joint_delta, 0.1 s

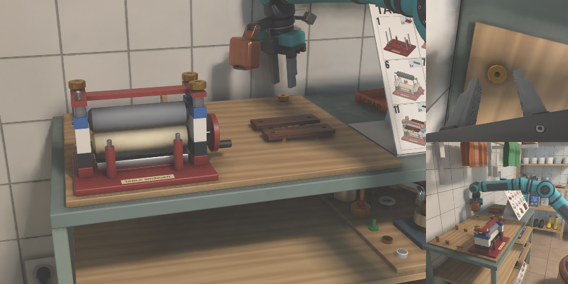R joints -1 40 57 -8 81 -108, 1039 -11 824, 4 -13 -99, -94 -35 1, 42. Camera -106 592 1149, 88 -32 -35, -35 -94 -1

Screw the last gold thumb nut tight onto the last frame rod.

R500499518501479502500
